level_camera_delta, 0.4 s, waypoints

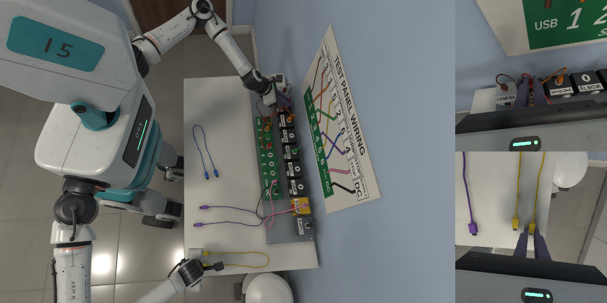R -104 1054 -74, 0 100 0, 0 0 -100, 15. L 281 974 616, 71 71 5, 7 0 -100, 11. Base. Camera 1069, 1 93 36, 100 -1 0

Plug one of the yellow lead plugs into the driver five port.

R500500500500500500485 L503482499500500500489 B500500500
